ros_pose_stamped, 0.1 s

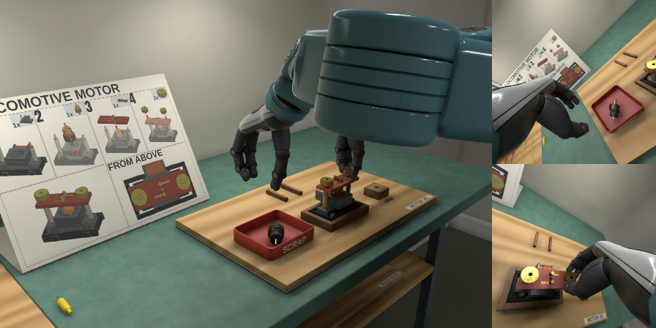R 506 -30 111, 0 1 -100, 75 -66 -1, 17, tips 14 30 124, 24 61 125, 5 62 124. L 536 232 171, 0 0 -100, -99 15 0, 42, tips 15 -18 124, 24 -75 125, 7 -75 125. Base. Camera 114 822 472, 57 -74 -36, -79 -61 1
right_pose: {position: {x: 0.5064, y: -0.0296, z: 0.1107}, orientation: {x: -0.910, y: -0.414, z: -0.003, w: 0.005}}
right_gripper: {position: 0.0167}
right_thumb: {thumb_x: 0.0142, thumb_y: 0.0298, thumb_z: 0.1237}
right_index: {index_x: 0.0236, index_y: 0.0615, index_z: 0.1249}
right_middle: {middle_x: 0.0054, middle_y: 0.0616, middle_z: 0.1243}
left_pose: {position: {x: 0.5356, y: 0.2323, z: 0.1707}, orientation: {x: 0.651, y: -0.759, z: -0.001, w: 0.000}}
left_gripper: {position: 0.0420}
left_thumb: {thumb_x: 0.0152, thumb_y: -0.0185, thumb_z: 0.1244}
left_index: {index_x: 0.0237, index_y: -0.0754, index_z: 0.1252}
left_middle: {middle_x: 0.0066, middle_y: -0.0755, middle_z: 0.1251}
base: {forward: 0.0000, left: 0.0000, turn_left: 0.000}

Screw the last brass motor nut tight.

right_pose: {position: {x: 0.5066, y: -0.0302, z: 0.1103}, orientation: {x: -0.985, y: -0.175, z: 0.000, w: 0.000}}
right_gripper: {position: 0.0021}
right_thumb: {thumb_x: 0.0172, thumb_y: 0.0463, thumb_z: 0.1186}
right_index: {index_x: 0.0220, index_y: 0.0523, index_z: 0.1220}
right_middle: {middle_x: 0.0062, middle_y: 0.0548, middle_z: 0.1213}
left_pose: {position: {x: 0.5357, y: 0.2323, z: 0.1706}, orientation: {x: 0.651, y: -0.759, z: 0.000, w: 0.001}}
left_gripper: {position: 0.0422}
left_thumb: {thumb_x: 0.0149, thumb_y: -0.0190, thumb_z: 0.1244}
left_index: {index_x: 0.0237, index_y: -0.0750, index_z: 0.1252}
left_middle: {middle_x: 0.0066, middle_y: -0.0755, middle_z: 0.1250}
base: {forward: -0.0001, left: 0.0000, turn_left: 0.000}
